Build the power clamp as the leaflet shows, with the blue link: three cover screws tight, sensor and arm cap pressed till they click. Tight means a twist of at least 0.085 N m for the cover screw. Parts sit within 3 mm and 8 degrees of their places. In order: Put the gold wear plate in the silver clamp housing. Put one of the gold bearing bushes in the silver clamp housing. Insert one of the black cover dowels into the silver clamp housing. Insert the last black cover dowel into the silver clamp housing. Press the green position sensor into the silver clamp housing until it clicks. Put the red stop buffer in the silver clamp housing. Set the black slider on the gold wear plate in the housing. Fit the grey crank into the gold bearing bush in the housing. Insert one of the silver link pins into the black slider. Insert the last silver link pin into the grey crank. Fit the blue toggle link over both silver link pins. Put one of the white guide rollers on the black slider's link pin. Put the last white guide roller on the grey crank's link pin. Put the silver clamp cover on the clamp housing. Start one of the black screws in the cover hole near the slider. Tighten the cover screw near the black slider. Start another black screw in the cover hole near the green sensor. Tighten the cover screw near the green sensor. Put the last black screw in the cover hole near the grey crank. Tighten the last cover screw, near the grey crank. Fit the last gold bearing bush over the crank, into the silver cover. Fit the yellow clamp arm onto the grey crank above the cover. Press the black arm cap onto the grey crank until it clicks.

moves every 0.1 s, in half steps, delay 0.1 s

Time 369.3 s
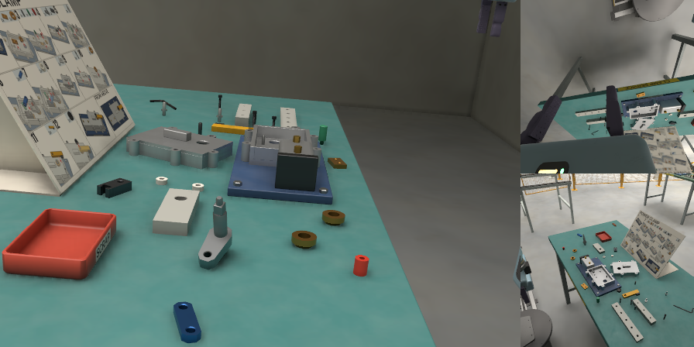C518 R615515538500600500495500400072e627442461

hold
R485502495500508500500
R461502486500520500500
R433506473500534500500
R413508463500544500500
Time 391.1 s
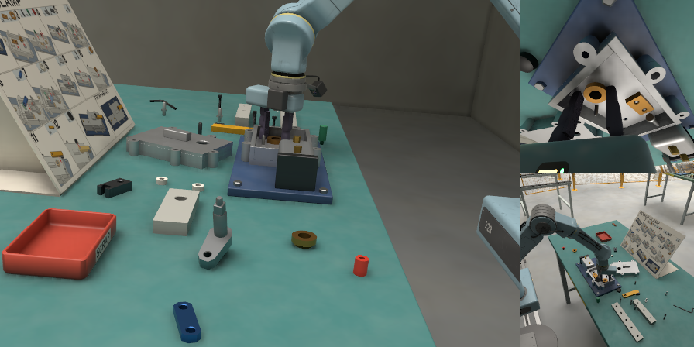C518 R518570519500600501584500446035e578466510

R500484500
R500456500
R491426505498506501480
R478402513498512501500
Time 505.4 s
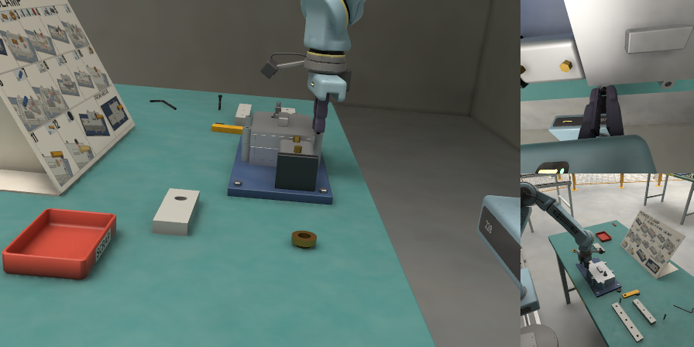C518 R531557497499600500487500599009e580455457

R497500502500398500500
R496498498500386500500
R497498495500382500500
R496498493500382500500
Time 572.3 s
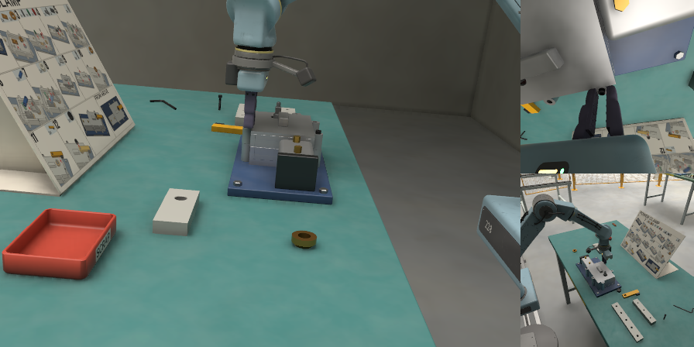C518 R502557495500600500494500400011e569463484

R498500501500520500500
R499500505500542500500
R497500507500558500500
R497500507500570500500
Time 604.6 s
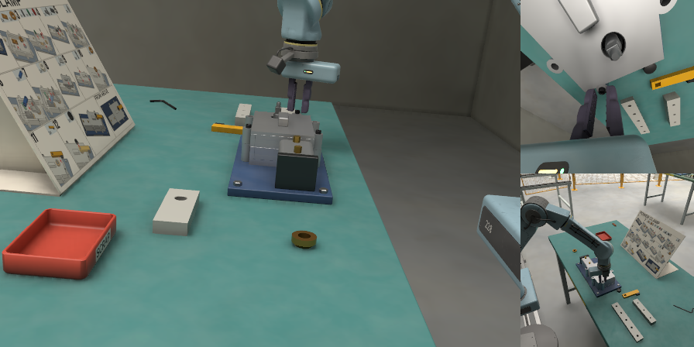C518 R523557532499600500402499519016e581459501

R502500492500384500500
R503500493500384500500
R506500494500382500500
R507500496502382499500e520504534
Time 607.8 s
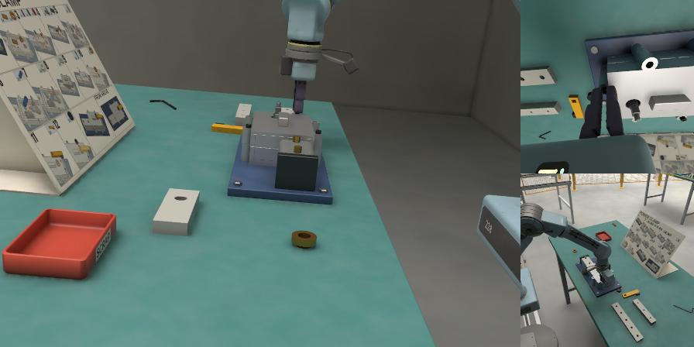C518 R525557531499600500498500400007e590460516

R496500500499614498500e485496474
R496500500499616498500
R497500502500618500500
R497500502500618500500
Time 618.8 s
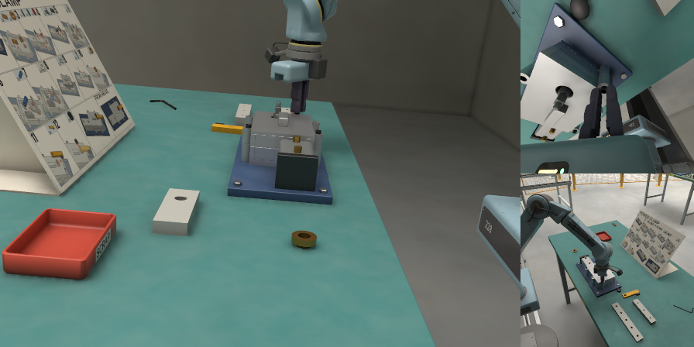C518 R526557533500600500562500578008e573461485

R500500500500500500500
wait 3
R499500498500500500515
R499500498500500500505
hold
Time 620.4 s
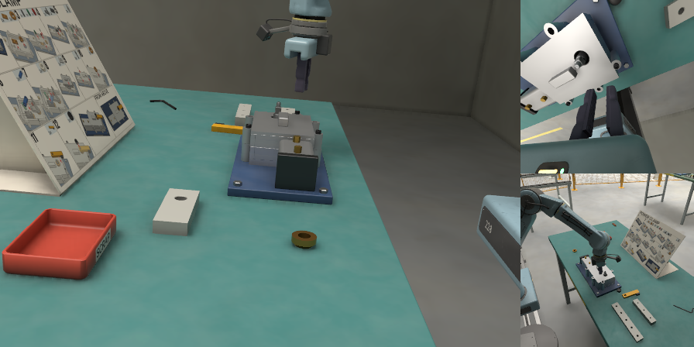C518 R526545525499600500525500597021e581454482

R499494452500416500500
R499496452502414499500
R499496452500414500500
R499498452499414498500
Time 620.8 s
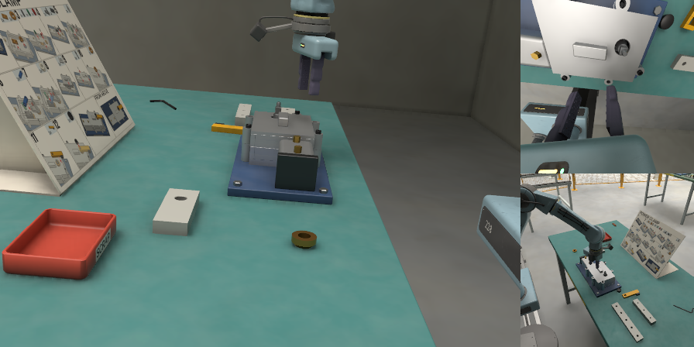C518 R526543515499600501461499592039e586450481

R500498453499414498500
R499500452500416500500e515492505
R499500452500416500500
R499502452500414500500
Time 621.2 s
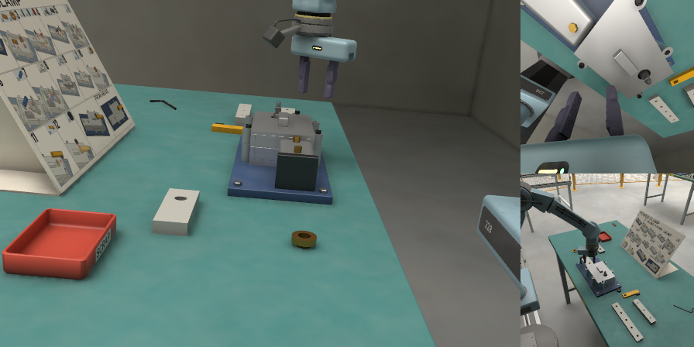C518 R526543504499600500413499550039e590448481

R501502451500416500500
R501502451500414500500
R500504449500412500500
R499506452500414500500
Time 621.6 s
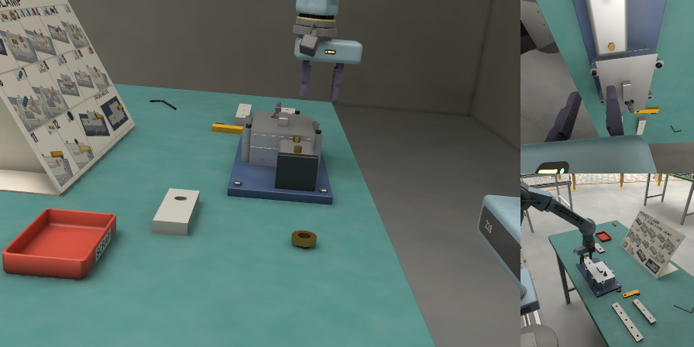C518 R526543495499600500400499495039e592447481

R499504452500414500500
R499504452500414500500
R501506451500414500500
R501506451500414500500
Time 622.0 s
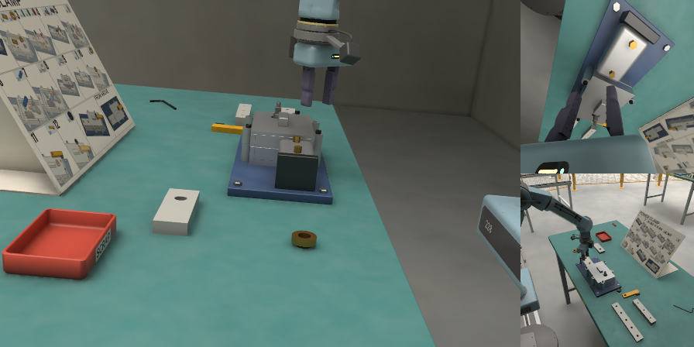C518 R525544484499600500424499435039e592447481

R499508452500414500500
R499508452502414499500
R499508452500414500500e491506508
R501508451500414500500e490508511
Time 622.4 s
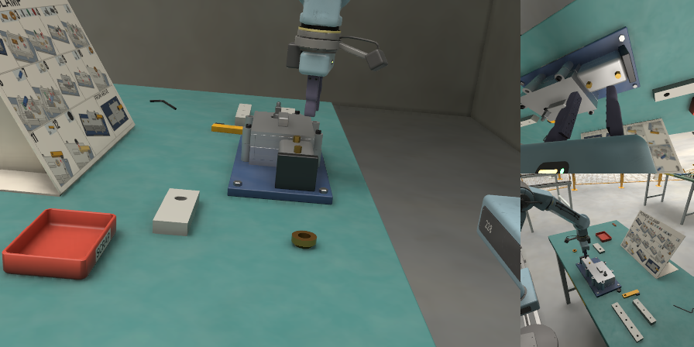C518 R525546473499600500487500401039e591448481

R500510453500416500500
R499510452500414500500
R499510452500414500500
R501512451500414500500
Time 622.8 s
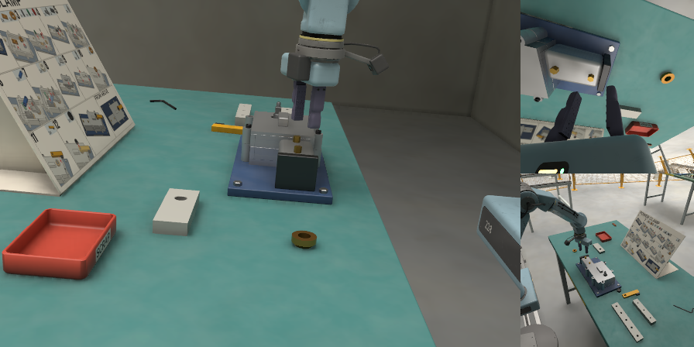C518 R525548462500600500550500413039e588450482

R499514452500414500500
R499514452500414500500
R499514452500414500500
R499516452498414501500
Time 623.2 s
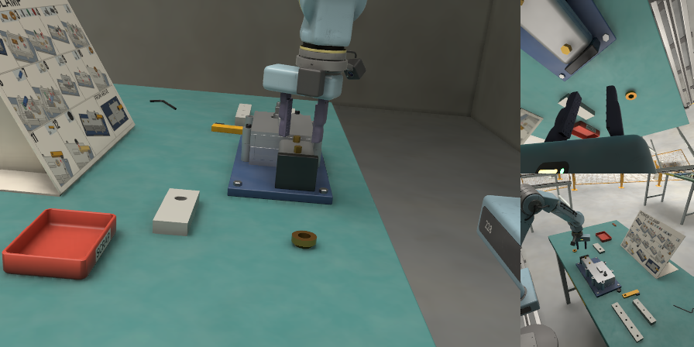C518 R525551451500600500592500462039e583453483

R500518453500414500500
R500520453500416500500
R499524452500414500500
R499528452500414500500e460532503
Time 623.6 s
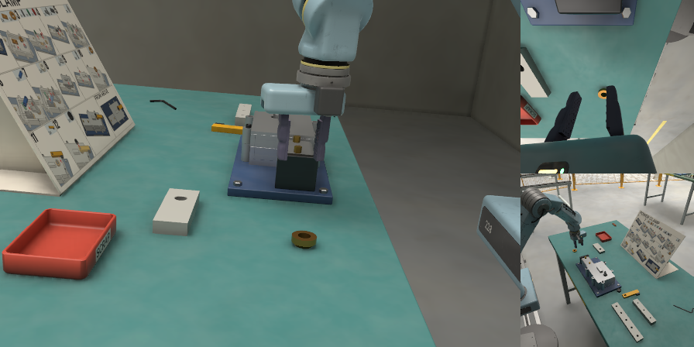C518 R525555441500600501597500526039e576457482

R499530452500414500500
R500538453498418501500
R501544458498428501500
R500546469500448500500
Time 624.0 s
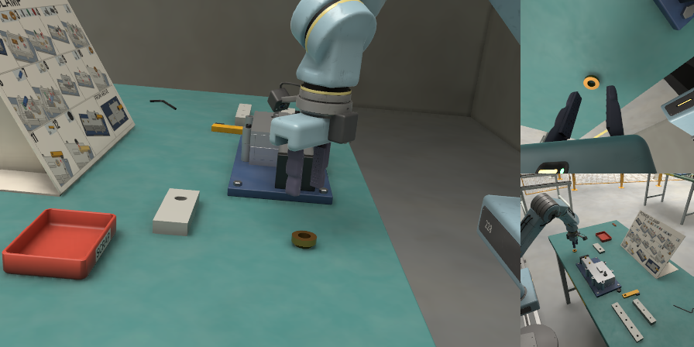C518 R525562431499600500562500579039e567465482

R499542482500468500500
R499526491500484500500
R501510497
hold
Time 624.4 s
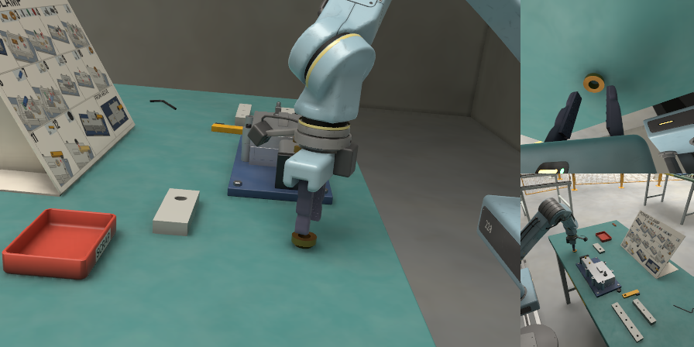C518 R525570426500600500537500593039e561471479

hold
R495508503499502498500
R492518502
R493522500500502500500
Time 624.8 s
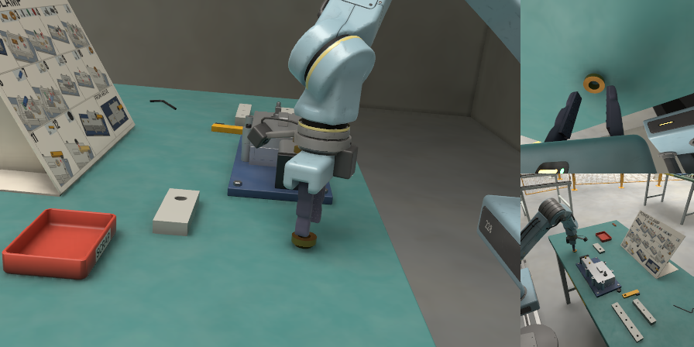C518 R525570426499600500537500593039e561471480

R498518497
R499510498
hold
hold
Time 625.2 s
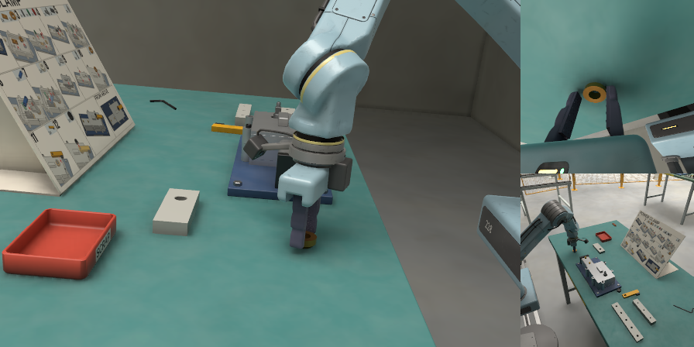C518 R523574426500600500538500592039e559474479

R502500499500500500486
hold
R500500500
hold
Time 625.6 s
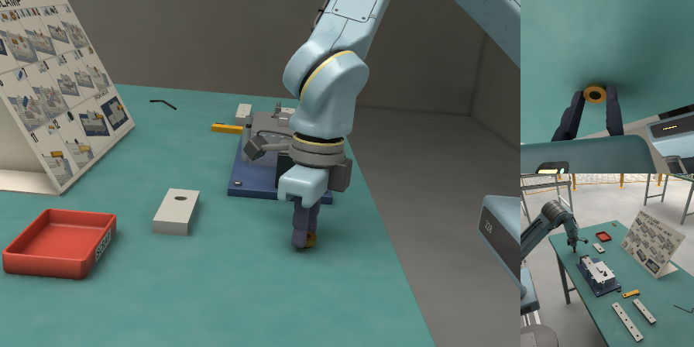C518 R523575426500600500538500592031e559474479

hold
hold
R500500500500500500490
hold
hold
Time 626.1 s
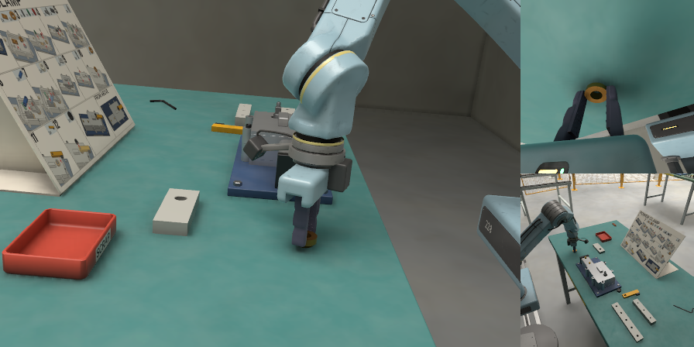C518 R523575426500600500538500592030e559474479

hold
hold
hold
R499472503500502500500
R499444510500504500500
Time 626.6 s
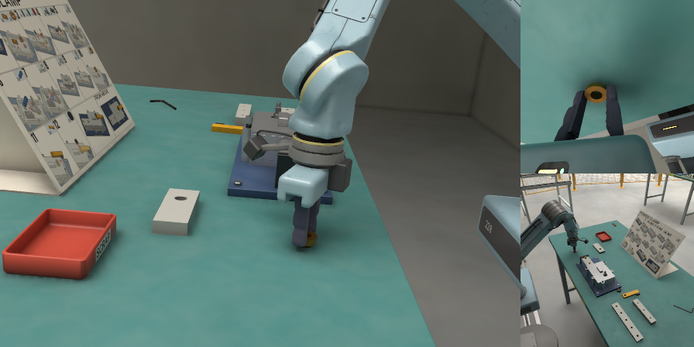C518 R523574426500600500538500592030e559474479

R498424536500514500500
R497422565500528500500
R495428586500536500500
R497442597499540498500e555464553
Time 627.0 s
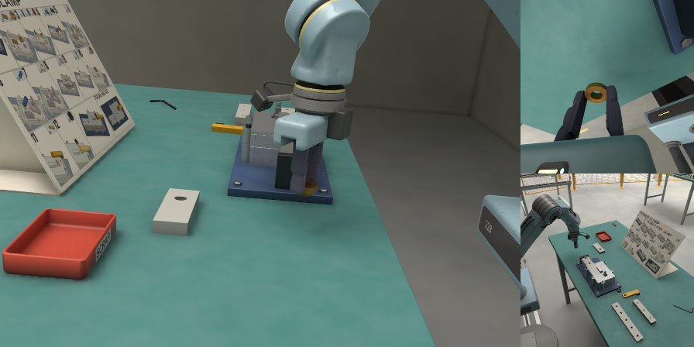C518 R523558436499600500551500586030e568465484

R495454605499544498500e552470553
R494462608500546500500e552474544
R494466611502548499500
R495472612502546499500
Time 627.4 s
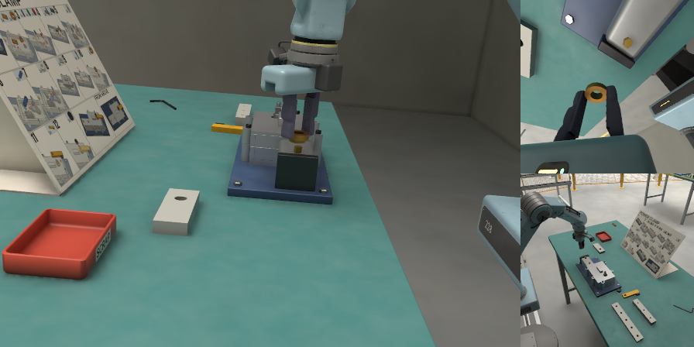C518 R522548458500600500577501564030e580457495

R493478614500546500500
R495482612500548500500
R494486615502550499500
R495490612502548499500
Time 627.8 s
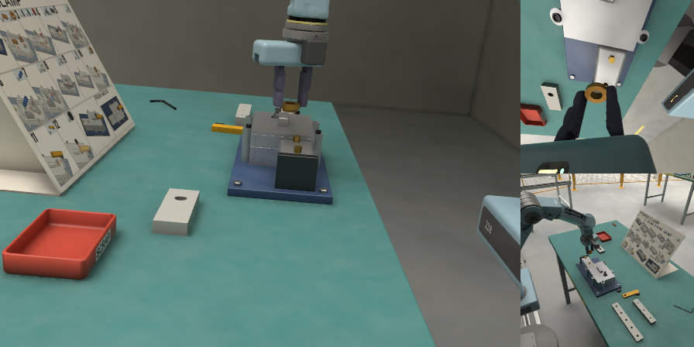C518 R521544483500600500595500532030e589454502

R494494615500548500500
R494500615500548500500
R495508605500544500500
R495516594500540500500e497520539
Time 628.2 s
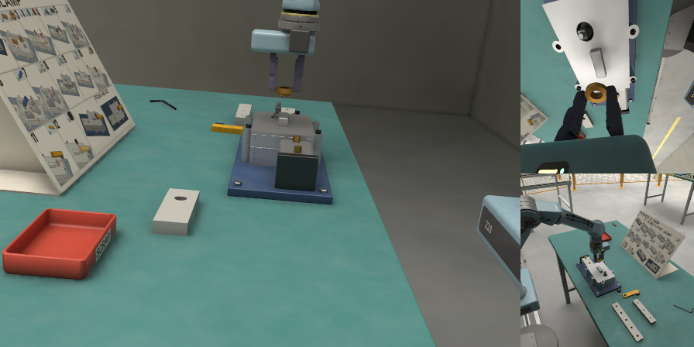C518 R520543508500600500600500496030e592455508

R496522568500528500500
R497526539503516501500
R499518514503506501500
R500506504
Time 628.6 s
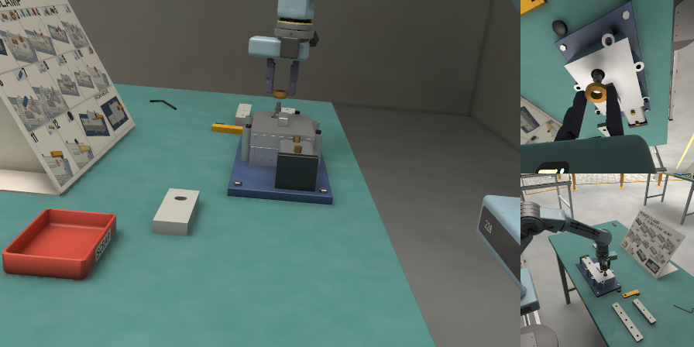C518 R519547520500600500598500479030e591459515

hold
hold
hold
R499504498
R499510498
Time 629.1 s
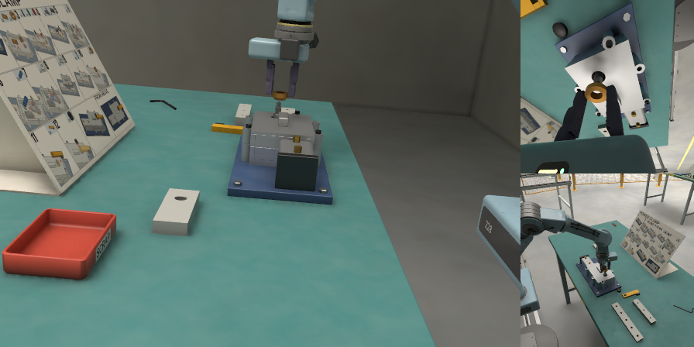C518 R519548521500600500598500478030e591459515

R500512500
R500512500
R500510500
R500508500
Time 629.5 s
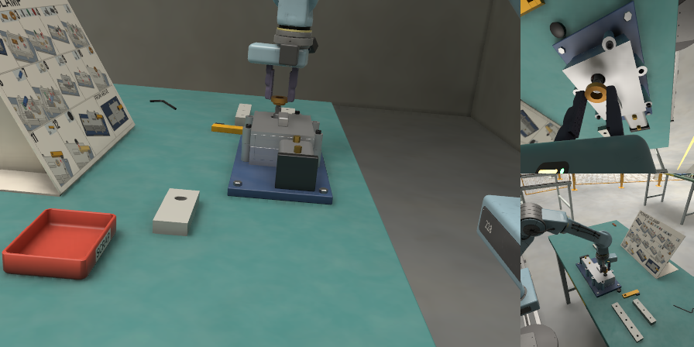C518 R519550521500600500598500478030e590460516

R500506500
R500506500
R500508500
R500510500
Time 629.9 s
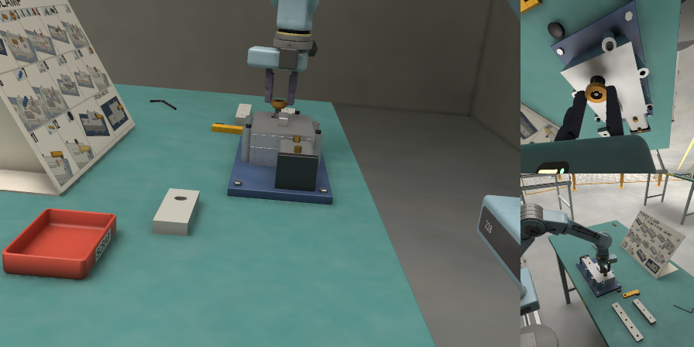C518 R519552520500600500598500478030e589461516

R501512502
R501512502
R500512500
R500510500
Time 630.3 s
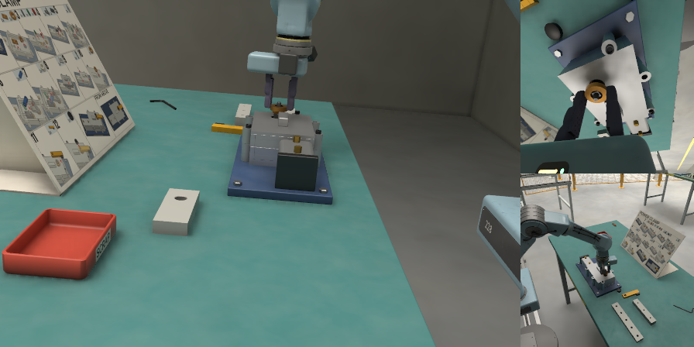C518 R519555521500600500598500478030e588462517

R500510500
R500512500
R500510500
R500508500
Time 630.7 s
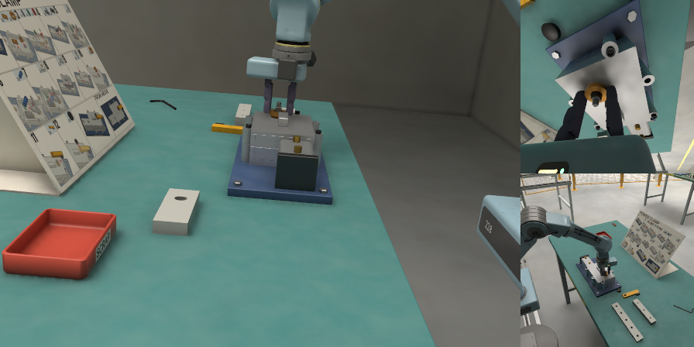C518 R519557521500600500598500478030e587463517

R500506500
hold
hold
R500502500499502498515
R500502500499502498505
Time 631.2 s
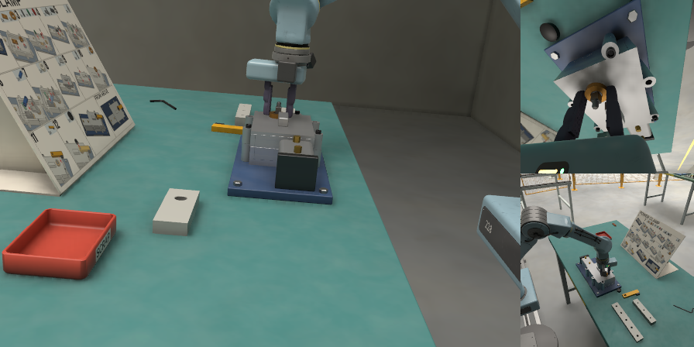C518 R519558521500600500598500478030e587463517

R501502502500500500500
hold
R500492500
R500466500500502500500
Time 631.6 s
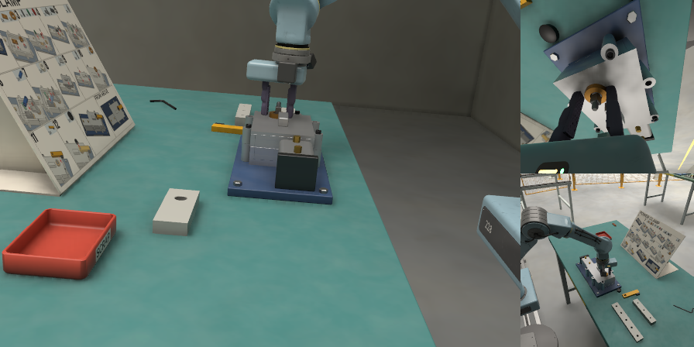C518 R519558521500600500597500478035e587463518

R496438509500514500496
R481424530500540500500
R463432552500566500500
R455460562500580500500
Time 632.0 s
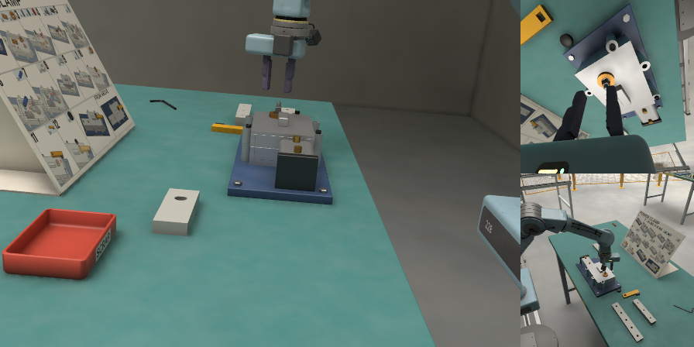C518 R517547524500600500593500464031e589460515

R453492565500586500500
R452518568500586500500
R452538568502586499500e446558523
R455558566502586499500
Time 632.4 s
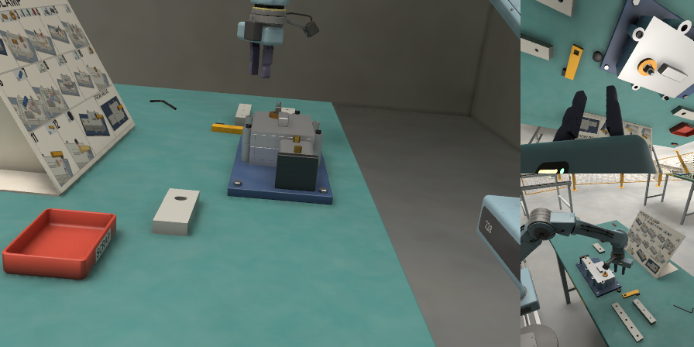C518 R506544540499600500547500412031e581467516

R457578561500580500500
R464592549500564500500
R475594536500546500500
R488576519501524502500
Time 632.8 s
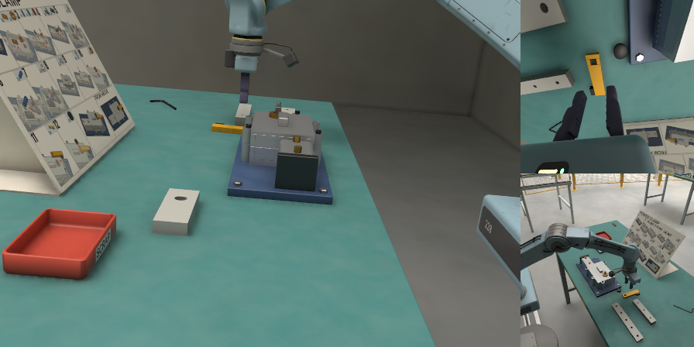C518 R498561552500600499496500400031e569482521

R495554508501510502500
R500524500
R500508500
hold
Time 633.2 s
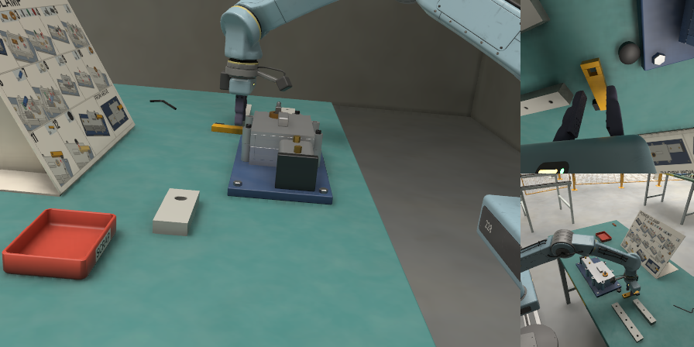C518 R496570553500600500488500401031e565489523

hold
R500512500
R500522500
R501526502
R501520502
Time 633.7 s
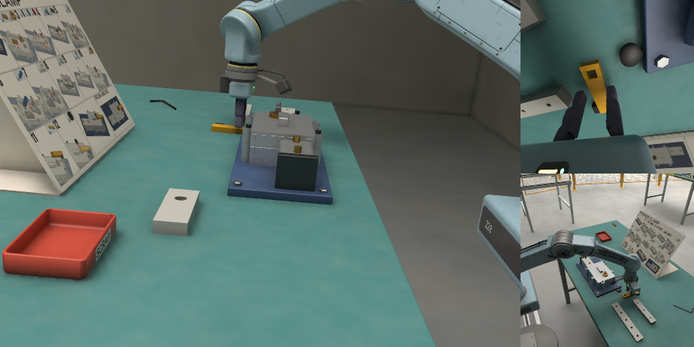C518 R496573553500600500488500401031e565491524

R501510502
hold
R500500500500500500486
hold
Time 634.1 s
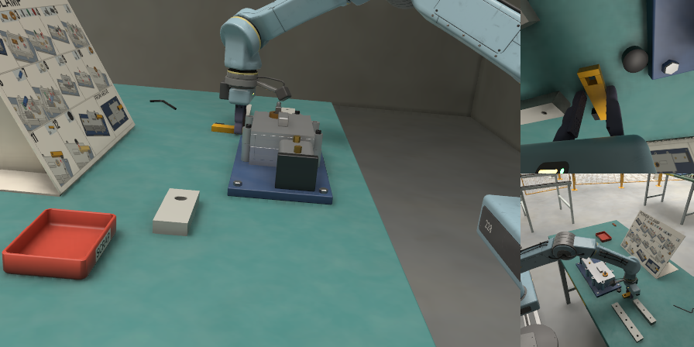C518 R496575554499600500488500401031e565492524

hold
hold
hold
hold
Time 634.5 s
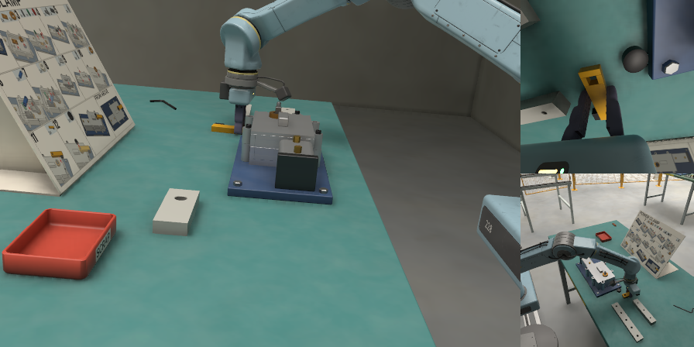C518 R496575554499600500488500401023e565492524

R500500500500500500490
hold
hold
hold
hold
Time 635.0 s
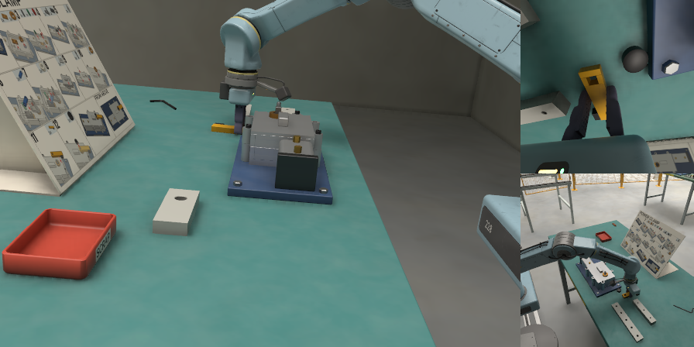C518 R496575554499600500488500401023e565492524

R500474500500502500500
R502446496500508500500
R510422482500530500500
R520416467500554500500
